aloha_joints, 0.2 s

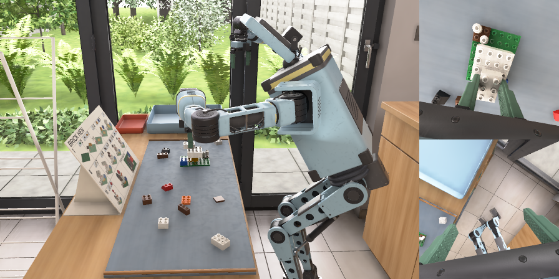R joints 153 55 -87 99 -67 115 -109, 459 -320 1111, 0 0 -100, -38 -93 0, 110. L joints 114 48 -81 108 87 -95 -93, 500 229 857, 0 -1 -100, -46 89 0, 31. Torso joints 337. Base. Camera -136 1547 1446, 36 -86 -36, -92 -38 0
[1.994, 0.835, -1.414, 1.885, 1.511, -1.651, -1.627, 0.28, 2.664, 0.967, -1.516, 1.723, -1.163, 2.003, -1.899, 1.00, 0.337, 0.000, 0.000, 0.000]

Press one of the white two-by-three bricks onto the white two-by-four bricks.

[1.995, 0.835, -1.413, 1.885, 1.512, -1.652, -1.636, 0.20, 2.664, 0.967, -1.517, 1.723, -1.163, 2.003, -1.899, 1.00, 0.337, 0.000, 0.000, 0.000]
